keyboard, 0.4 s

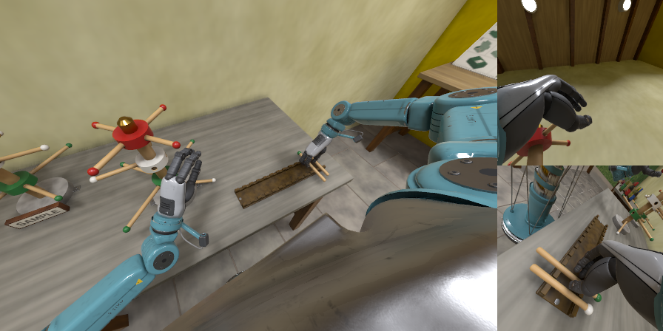R 262 550 432, 9 99 4, -89 10 -45, 18, tips 15 30 124, 21 64 125, 4 63 125. L -127 312 252, 28 0 96, -3 100 1, 20, tips 15 -29 124, 21 -64 126, 4 -64 125. Base. Head -32 53. Camera 587, 0 80 60, 100 0 0

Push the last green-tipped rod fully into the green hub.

R> f5 L> x1
